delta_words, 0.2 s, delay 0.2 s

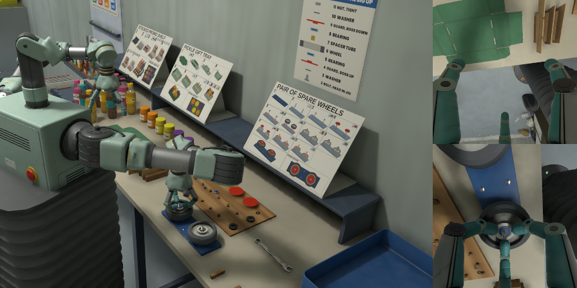R -98 879 1200, 0 100 1, -99 0 15, 26, tips 0 -21 132, 18 10 132, -18 11 132. L -421 674 1599, 0 100 0, 84 0 -54, 142, tips 0 82 147, 71 -41 147, -71 -41 147. Base. Camera 923, 2 46 89, 100 -4 0

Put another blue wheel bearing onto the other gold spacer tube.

R up 17 open 1t500500500i500500500m500500500 L right 0 B500500500
